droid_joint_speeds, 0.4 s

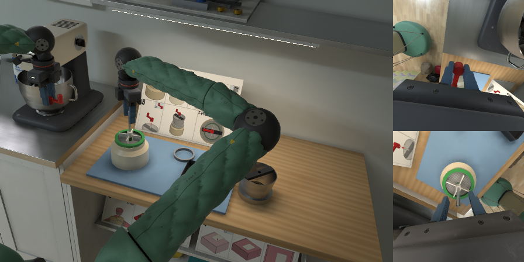R joints 125 44 -110 102 -66 90 -68, 756 -208 208, 0 0 -100, -86 -52 0, 46. L joints 134 28 -118 99 -53 82 -46, 735 61 255, 0 0 -100, 97 -25 0, 23. Torso joints 492. Camera -309 -424 872, 84 -2 -55, 4 -100 9

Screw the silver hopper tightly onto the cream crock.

[0.15, 0.03, 0.04, -0.11, 0.11, 0.18, -0.10, 0.58, 0.00, 0.00, 0.00, 0.00, 0.00, 0.00, 0.00, 1.00, -0.003]
